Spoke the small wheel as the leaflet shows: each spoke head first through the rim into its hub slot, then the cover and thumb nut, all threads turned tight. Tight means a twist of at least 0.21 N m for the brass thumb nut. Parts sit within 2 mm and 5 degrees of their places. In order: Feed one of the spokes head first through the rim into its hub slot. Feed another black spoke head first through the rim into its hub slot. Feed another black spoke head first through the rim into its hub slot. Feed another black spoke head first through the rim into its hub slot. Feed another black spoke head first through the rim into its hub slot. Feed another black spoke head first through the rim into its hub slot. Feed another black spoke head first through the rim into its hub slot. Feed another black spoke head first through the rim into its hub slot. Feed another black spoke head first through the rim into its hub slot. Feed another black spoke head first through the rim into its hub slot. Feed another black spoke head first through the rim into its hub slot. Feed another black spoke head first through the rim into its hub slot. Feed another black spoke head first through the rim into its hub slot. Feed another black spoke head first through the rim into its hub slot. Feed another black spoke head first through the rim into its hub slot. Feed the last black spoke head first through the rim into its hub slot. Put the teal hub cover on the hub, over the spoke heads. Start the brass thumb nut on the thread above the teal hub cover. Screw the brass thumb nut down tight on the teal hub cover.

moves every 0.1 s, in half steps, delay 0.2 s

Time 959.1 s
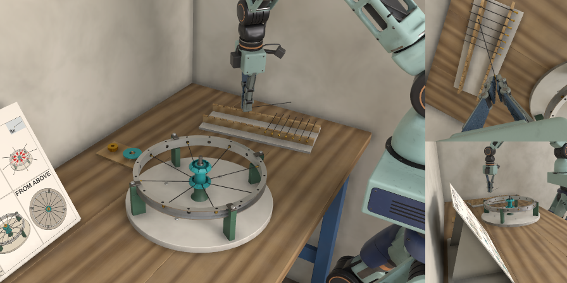C531 R528656569502599511510511401005e551534494

R471476502510580510500e467518456
R471478502511582513500e469518456
R469480499511580515500e471520456
R469480499512580517500e471524456
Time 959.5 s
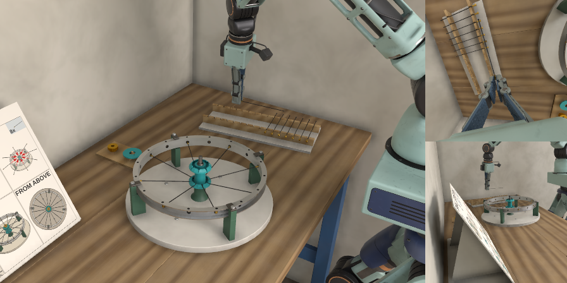C531 R521651569503598518450517415005e544538484

R469482499512580517500e471528456
R470484497512578519500e472530459
R470488495512580521500
R472502489510572519500
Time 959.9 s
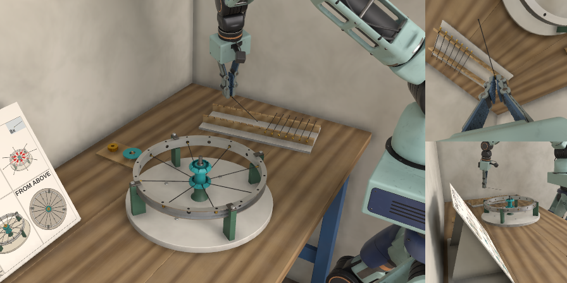C531 R515646569504597525409514461005e538544474

R475516482509558516500
R484522482506536510500
R493522484503514505500
R498516491502504502500
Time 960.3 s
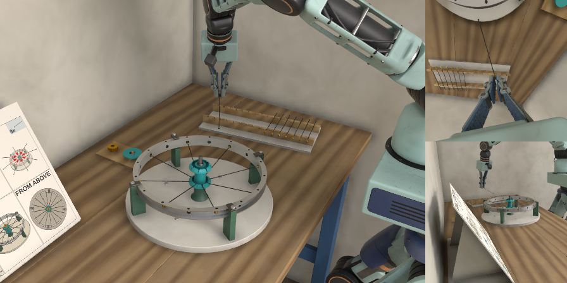C531 R509648566505595530401502510005e533551467

hold
hold
R500502492
R499504485
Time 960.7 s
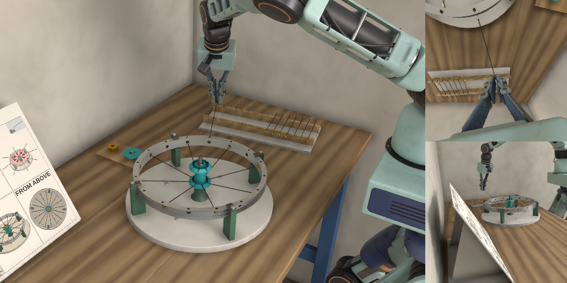C531 R508650564505595531401500514005e533552466

R498506481
R496506481
R498506481
R497504485
